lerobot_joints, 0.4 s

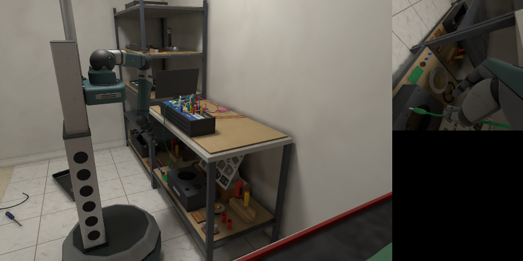R joints -42 89 106 -57 -44, 373 264 634, 43 -18 -89, 25 97 -7, 13, tips 15 27 124, 16 66 126, 6 44 74. Torso joints 735. Base. Camera -73 -1338 1339, 40 85 -35, 91 -42 0
{"j1.pos": -41.9, "j2.pos": 89.2, "j3.pos": 106.3, "j4.pos": -56.8, "j5.pos": -44.0, "grip.pos": 13, "thumb_x.pos": 14.8, "thumb_y.pos": 27.2, "thumb_z.pos": 124.3, "index_x.pos": 15.5, "index_y.pos": 66.0, "index_z.pos": 125.5, "middle_x.pos": 6.5, "middle_y.pos": 43.7, "middle_z.pos": 73.9, "t1.pos": 734.7, "forward.pos": 0.0, "left.pos": 0.0, "turn_left.pos": 0.0}

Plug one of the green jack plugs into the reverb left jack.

{"j1.pos": -40.9, "j2.pos": 98.1, "j3.pos": 95.1, "j4.pos": -57.0, "j5.pos": -43.6, "grip.pos": 14, "thumb_x.pos": 15.0, "thumb_y.pos": 27.2, "thumb_z.pos": 124.2, "index_x.pos": 16.3, "index_y.pos": 66.6, "index_z.pos": 125.5, "middle_x.pos": 6.5, "middle_y.pos": 43.7, "middle_z.pos": 74.1, "t1.pos": 734.8, "forward.pos": 0.0, "left.pos": 0.0, "turn_left.pos": 0.0}
